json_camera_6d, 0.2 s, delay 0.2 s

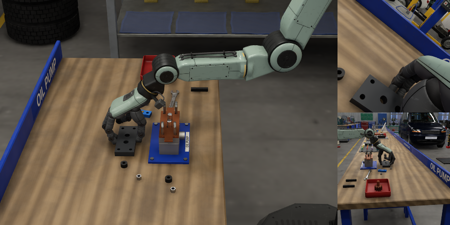R -130 76 1725, 2 83 56, -100 -1 5, 53, tips 20 19 148, 31 91 150, 8 92 150, -13 50 71. Base. Camera 1859, -2 -83 -56
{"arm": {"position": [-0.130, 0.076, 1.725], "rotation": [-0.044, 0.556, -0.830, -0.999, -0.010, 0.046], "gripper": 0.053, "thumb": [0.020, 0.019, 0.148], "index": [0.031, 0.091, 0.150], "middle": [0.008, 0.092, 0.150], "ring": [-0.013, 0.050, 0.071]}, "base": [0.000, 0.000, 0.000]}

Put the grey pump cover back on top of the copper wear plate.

{"arm": {"position": [-0.131, 0.046, 1.705], "rotation": [-0.043, 0.556, -0.830, -0.999, -0.011, 0.044], "gripper": 0.039, "thumb": [0.021, 0.034, 0.146], "index": [0.031, 0.084, 0.149], "middle": [0.007, 0.085, 0.148], "ring": [-0.013, 0.050, 0.068]}, "base": [0.000, 0.000, 0.000]}
